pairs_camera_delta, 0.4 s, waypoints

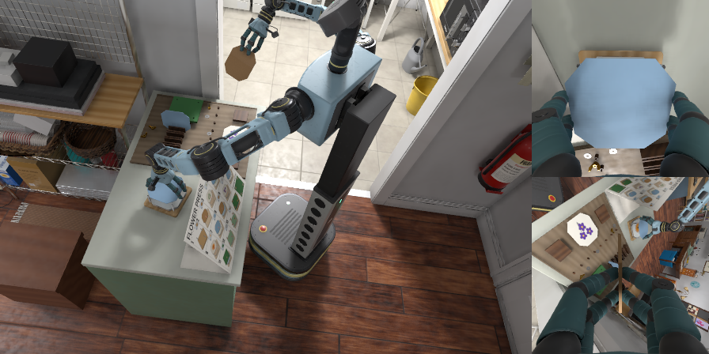R -80 -525 1458, -52 81 25, -40 3 -92, 0, tips 19 -7 130, 19 7 131, -19 7 131, -19 -8 130. L -405 43 1426, -10 55 83, -94 -33 11, 112, tips 19 72 127, 19 -73 127, -19 -73 127, -19 73 127. Base. Camera 2142, 9 -55 -83

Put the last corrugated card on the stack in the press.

R: position x=+0 y=+0 z=+0 rotation rx=-0.1 ry=+0.6 rz=+0.1 grip=+1 thumb thumb_x=+0 thumb_y=+12 thumb_z=-6 index index_x=+0 index_y=-19 index_z=-10 middle middle_x=+0 middle_y=-20 middle_z=-11 ring ring_x=+0 ring_y=+19 ring_z=-10 | L: position x=+0 y=+4 z=+5 rotation rx=-1.6 ry=-0.3 rz=+0.0 thumb thumb_x=+0 thumb_y=-6 thumb_z=+3 index index_x=+0 index_y=+6 index_z=+3 middle middle_x=+0 middle_y=+10 middle_z=+4 ring ring_x=+0 ring_y=-6 ring_z=+3 | base forward=+0 left=+0 turn_left=-0.1
